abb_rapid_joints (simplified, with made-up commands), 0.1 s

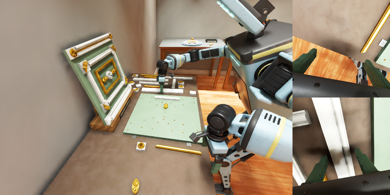R joints 95 29 -77 76 72 -89 -139, 585 -191 29, 0 0 -100, -7 100 0, 63. L joints 135 103 -117 132 -98 87 -138, 299 452 97, 0 0 -100, 19 -98 0, 110. Torso joints 421. Base. Camera 441 850 623, 22 -81 -54, -97 -24 -5
T_ROB_R: MoveAbsJ [95.0,29.0,-77.1,76.0,72.2,-88.5,-138.8], v10, fine, tool0;
T_ROB_R: g_MoveTo 63.1;
T_ROB_L: MoveAbsJ [134.8,102.5,-117.1,132.1,-98.4,87.1,-138.0], v10, fine, tool0;
T_ROB_L: g_MoveTo 110.0;
Set_torso [420.8];
Set_base [0.0,0.0,0.0];

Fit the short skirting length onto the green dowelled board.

T_ROB_R: MoveAbsJ [94.5,28.9,-77.3,75.6,71.9,-87.9,-139.0], v30, fine, tool0;
